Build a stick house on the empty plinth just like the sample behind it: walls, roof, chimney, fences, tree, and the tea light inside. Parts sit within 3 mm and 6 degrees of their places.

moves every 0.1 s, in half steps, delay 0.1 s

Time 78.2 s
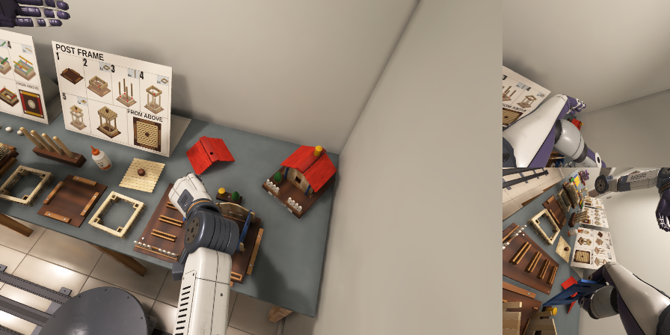C556 R472646325519583552418484555000t515539624i524552626m506551625r490541561l479540555e480602208 L410556368593498465466467412096t515512623i521394624m504394625r487393622l472396602e311619363

R482504509489538506500
R485506508497540503500
R485508508502540501500
R486510507505540498500
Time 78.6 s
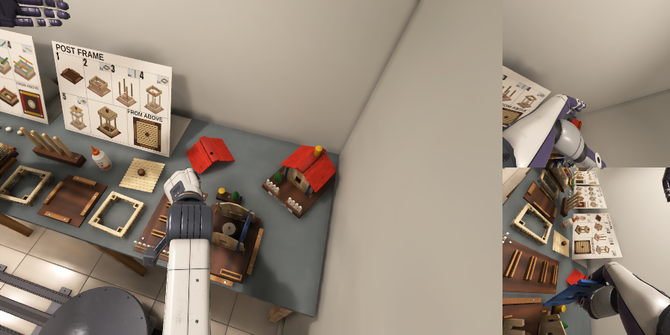C556 R469647326527588539437486576000t515539624i524552626m506551625r490541561l479540555e481602210 L410556368593498465466467412096t515512623i521394624m504394625r487393622l472396602e311619363

R486510507508540497500
R489510506509540495500
R490510507510540493500
R492512507510540492500
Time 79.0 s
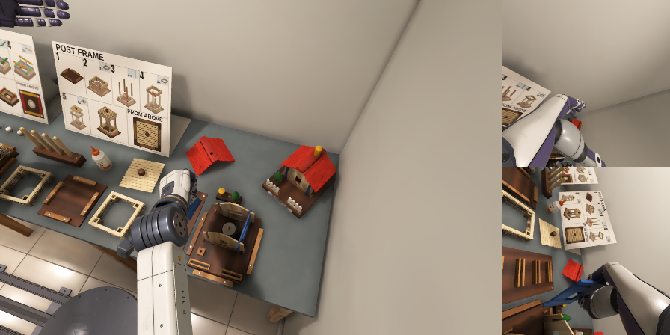C556 R467649327538586534458483589000t515539624i524552626m506551625r490541561l479540555e477611210 L410556368593498464466467412096t515512623i521394624m504394625r487393622l472396602e311619363

R491512509510540492500
R491512509510540492500
R490510507510540493500
R490512507510540493500
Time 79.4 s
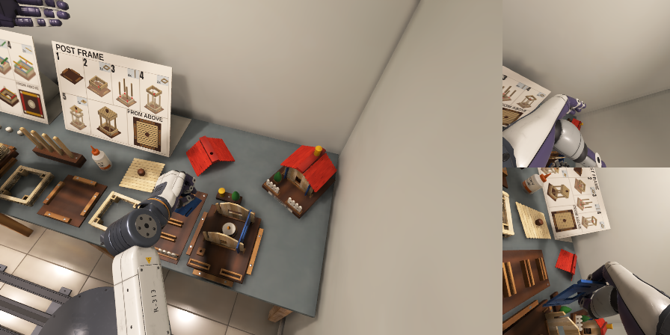C556 R466651329549582529479479595000t515539624i524552626m506551625r490541561l479540555e471623213 L410556368593499465466467412096t515512623i521394624m504394625r487393622l472396602e311619363

R490512507510540493500
R491512509510540492500
R491512509509540491500
R490512508508540493500
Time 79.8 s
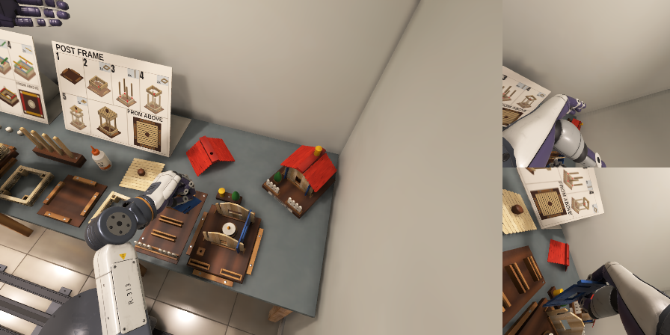C556 R465653329559578520504473596000t515539624i524552626m506551625r490541561l479540555e460637219 L410556368593499465466467412096t515512623i521394624m504394625r487393622l472396602e311619363

R490512508508540493500
R490514508510538493500t503503499i499496499r500501499
R491514509510538492500
R491518509510540493500e443530546
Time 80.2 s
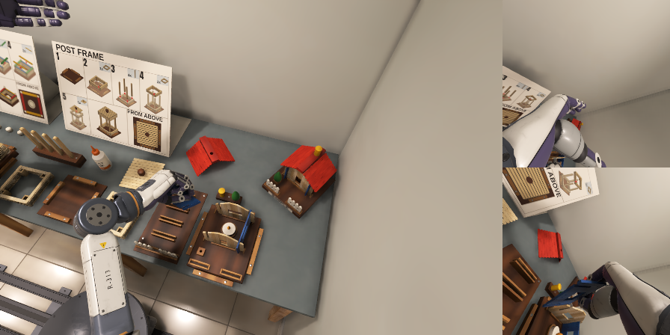C556 R463655331566575508527466590000t515539624i524552626m506551625r490541561l479540555e447648227 L410556368593499465466467412096t515512623i521394624m504394625r487393622l472396602e311619363

R491518509508540493500
R491522509508536493500
R494526508507530494500
R496530505506520496500
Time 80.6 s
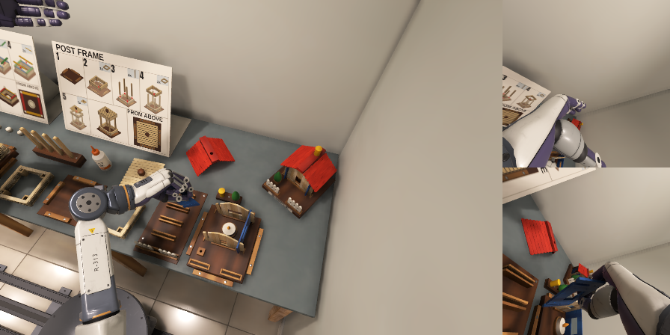C556 R462659332570572495548459578000t516539624i524552626m506551625r490542560l479540555e436653236 L410556368593498465466467412096t515512623i521394624m504394625r487393622l472396602e311619363

R497528501503512497500
R498520499501506498500
R500510500
hold
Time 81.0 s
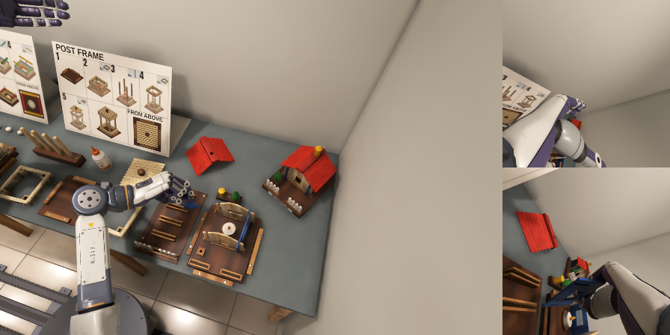C556 R461664332570570490554456572000t516539624i524552626m506551625r490542560l479540555e432655239 L410556368593498465466467412096t515512623i521394624m504394625r487393622l472396602e311619363

hold
hold
R500500500
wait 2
R497506501503498499500
R497510501505496498500
R498512499505496498500
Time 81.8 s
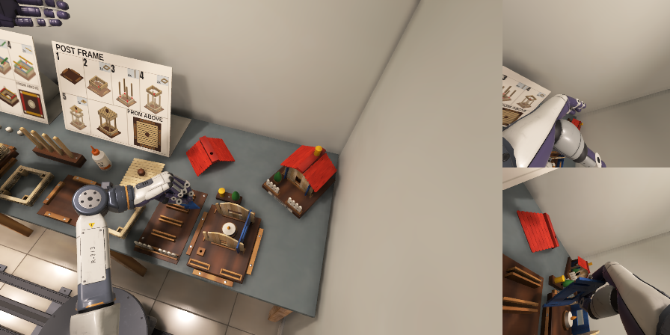C556 R461664332570570490554456571000t516539624i524552626m506551625r490542560l479540555e431655239 L410556368593498465466467412096t515512623i521394624m504394625r487393622l472396602e311619363

R499510497
R500512500
R500514500
R499516502
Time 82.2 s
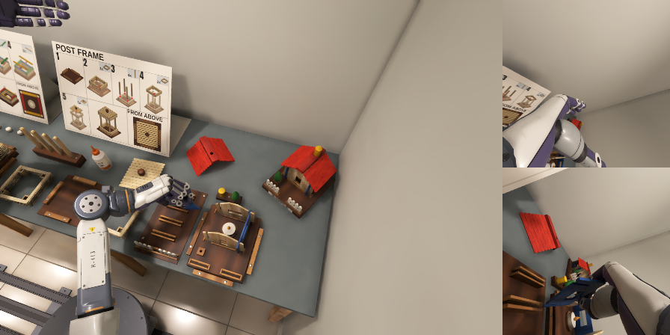C556 R461667332571570493553454571000t516539624i524552626m506551625r490542560l479540555e431655237 L410556368593498465466467412096t515512623i521394624m504394625r487393622l472396602e311619363

R500520500
R500518500
R498516499
R492508503
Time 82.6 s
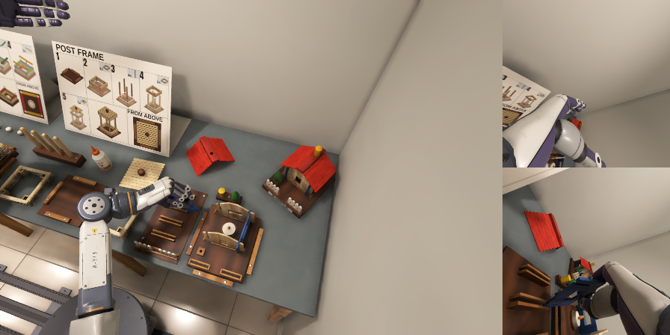C556 R461670332571570493553454571000t516539624i524552626m506551625r490542560l479540555e431655236 L410556368593498465466467412096t515512623i521394624m504394625r487393622l472396602e311619363

R484504506
R476500509
R472502509
R472502509
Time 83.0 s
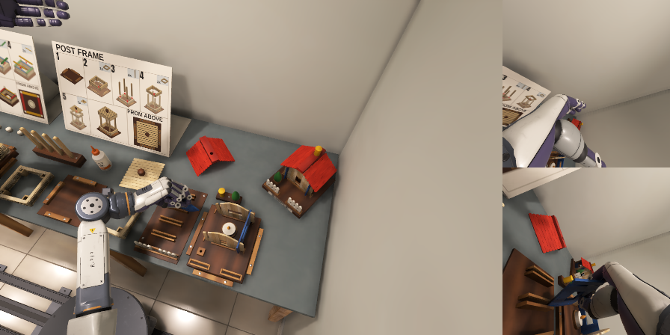C556 R458671333571570493552454571000t516539624i524552626m506551625r490542560l479540555e429655237 L410556368593498465466467412096t515512623i521394624m504394625r487393622l472396602e311619363

R474504508
R480504506e493502510
R488504503e498500508
hold
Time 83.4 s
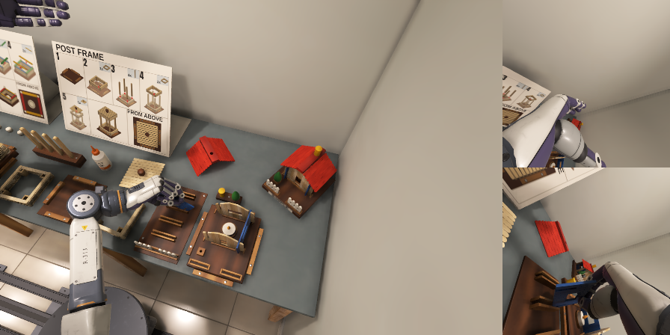C556 R453672335571570493552454571000t516539624i524552626m506551625r490542560l479540555e426656240 L410556368593498465466467412096t515512623i521394624m504394625r487393622l472396602e311619363

hold
hold
R495502502
R489504506
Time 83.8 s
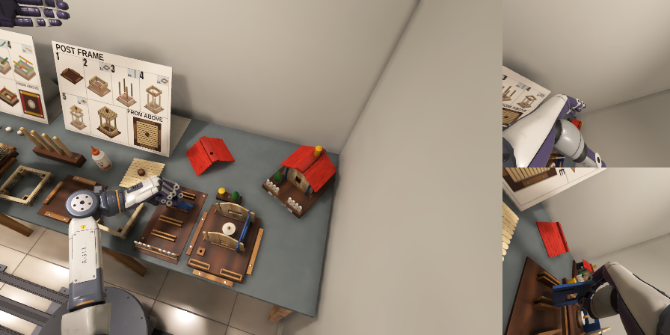C556 R452672335571570493553454571000t516539624i524552626m506551625r490542560l479540555e426656240 L410556368593498465466467412096t515512623i521394624m504394625r487393622l472396602e311619363

R481508507
R479510508
R477512507
R480512506
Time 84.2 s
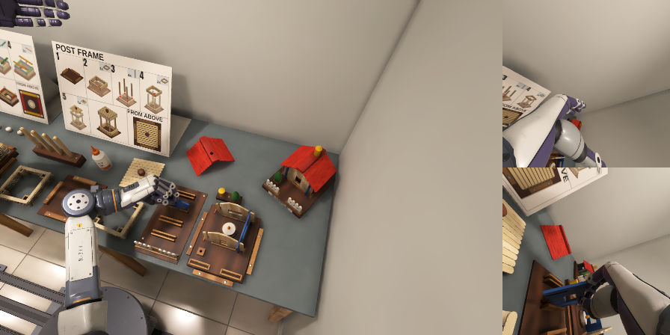C556 R449673336571570493553453571000t516539624i525552626m506551624r490542560l479540555e424657241 L410556368593498465466467412096t515512623i521394624m504394625r487393622l472396602e311619363

R481512507t500502500
R484512506
R488510503
R492508503
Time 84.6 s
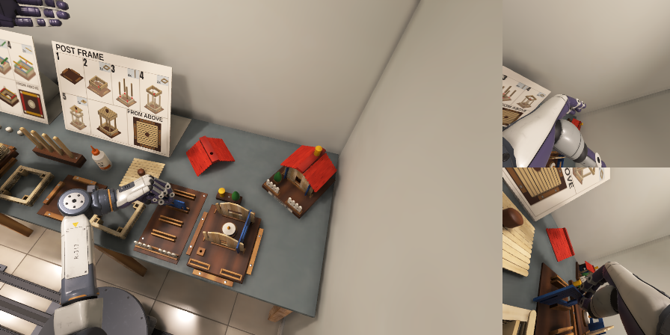C556 R445675337571570493552453571000t516539624i525552626m506550624r490542560l479540555e422657243 L410556368593498465466467412096t515512623i521394624m504394625r487393622l472396602e311619363

R495508502i498495498m501502501
hold
hold
hold
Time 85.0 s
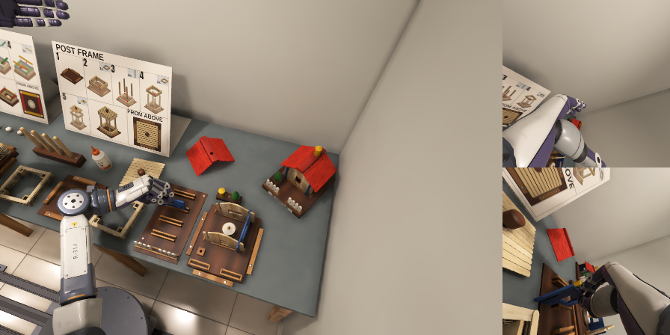C556 R445675337572569493552453571000t516540624i525554627m506551624r490542560l479540555e421657243 L410556368593498465466467412096t515512623i521394624m504394625r487393622l472396602e311619363

hold
Rt500501500i499497499m500500501
Rt500499500i500499500m500499500
Rt500498500i500502500m500502500
Rt500495500i500505500m500505500
Rt500491500i500512500m500511500r500500501l500500501
Rt500493500i501514499m501513501r500499503l500500502
Ri499506499m501514502r500499505
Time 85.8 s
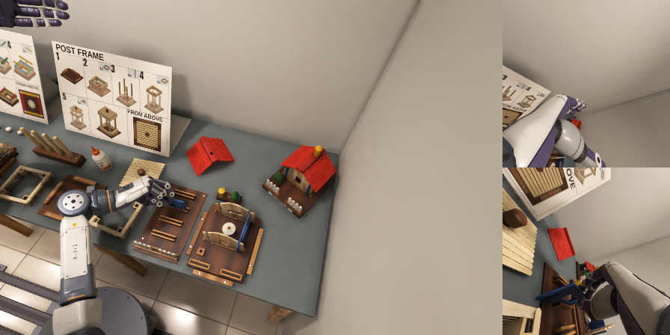C556 R445676337571570493553453571010t516534624i525562627m505555622r491541561l479540555e421657243 L410556368593499465466467412096t515512623i521394624m504394625r487393622l472396602e311619363

Rt499498500i499500499m501514504r500498503l500500502
Rm502514504r499500502l500500502
Ri500498500m502513505r499500502
R501490503m500500501
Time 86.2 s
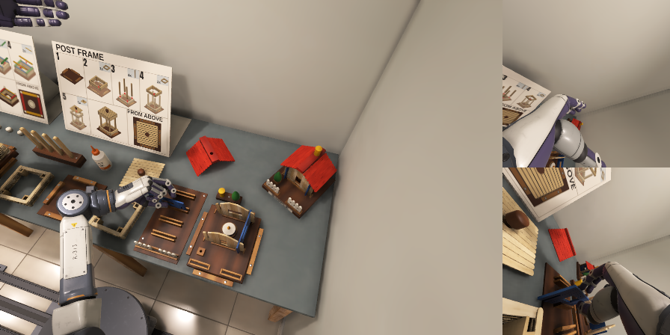C556 R444676337571570493553454571021t515531624i524565625m507569625r490540565l478540558e421657243 L409556368594498465466467412096t515512623i521394624m504394625r487393622l472396602e311619363

R501470498i500499500m499494500r500500501l500499501
R503452497502500501500m499493499
R506444496501500503500
R519448493503496508500e523496493
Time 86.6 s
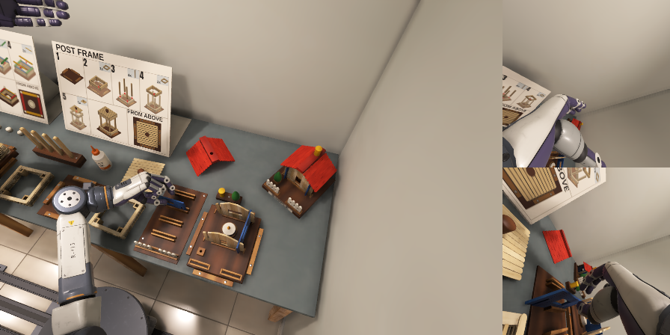C556 R445669337571570493553454571019t515530624i524564625m506564626r490540566l478539559e421657243 L410556368593498465466467412096t515512623i521394624m504394625r487393622l472396602e311619363

R536456488506490516500e540494476
R556468480509486524500l501500500e553490456
R568480472509482528500
R573488470511480534500
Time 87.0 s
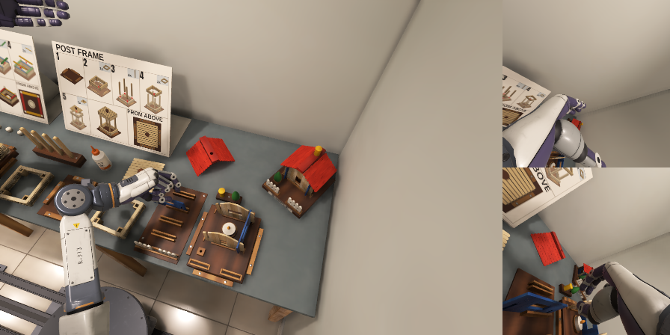C556 R452663335562578501553457573019t515530624i524564625m506564625r490540566l478539559e427656239 L410556369593498464466467412096t515512623i521394624m504394625r487393622l472396602e311619363

R576492469511480534500
R577492472513480535500
R577492472511480534500
R577492472513480535500e578446428
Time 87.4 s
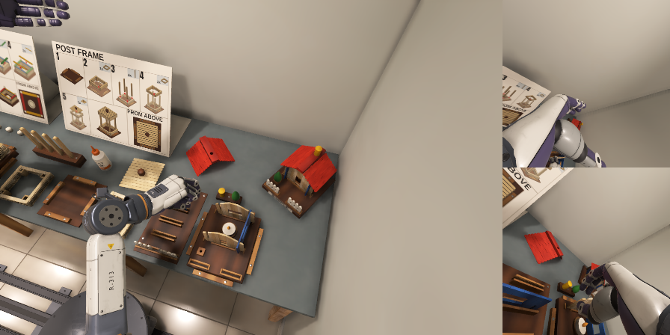C556 R466662330543589514552463577019t515530624i524564625m506564625r490540566l479539559e440651226 L410556368593498465466467412096t515512623i521394624m504394625r487393622l472396602e311619363

R575494471511480534500
R576494469512480536500
R575494471512480536500
R575496471512480536500
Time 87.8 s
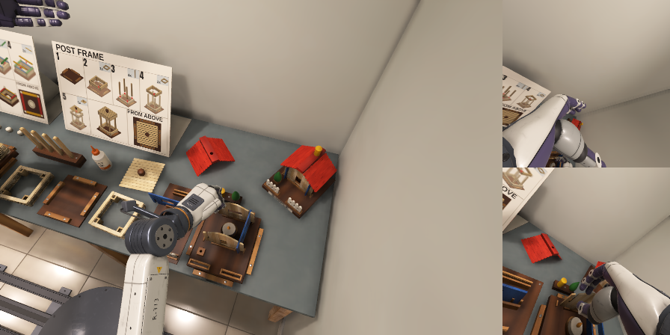C556 R480660325519595525549469582019t515530624i524564625m506564625r490540566l479539559e454640213 L410556368593498465466467412096t515512623i521394624m504394625r487393622l472396602e311619363

R576496474511480534500
R576496474511480534500
R577496472511482534500e548424478
R577500472511482534500e527458495
